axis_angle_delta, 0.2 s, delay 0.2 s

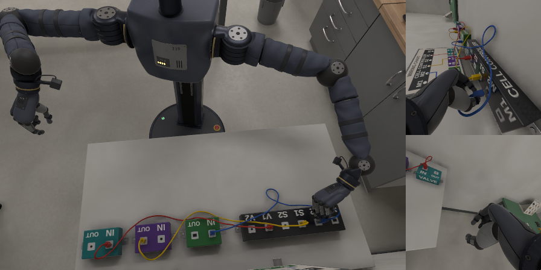R 451 -350 235, -1 0 -100, 98 -20 -1, 14, tips 15 26 124, 15 67 126, 7 43 74, -10 40 66, -21 39 60. L 543 621 92, 72 21 -66, -28 96 1, 3, tips 16 -34 124, 16 -59 125, 7 -45 63, -10 -43 56, -22 -42 51. Base. Camera 735 228 985, -43 -7 -90, -19 98 1

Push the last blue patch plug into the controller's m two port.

right position: -0.1 0.0 0.0; thumb: -0.1 0.0 0.0; index: 0.0 0.0 0.0; middle: 0.0 0.0 0.0; ring: 0.0 0.0 0.0; little: 0.1 0.0 0.0
left position: -0.1 0.0 -0.6; gripper: 0.0; thumb: 0.1 -1.4 -0.4; index: 0.2 1.4 -0.5; middle: 0.0 0.0 0.0; ring: 0.0 0.0 0.0; little: 0.0 0.0 0.0
base: 0.0 0.0 0.0
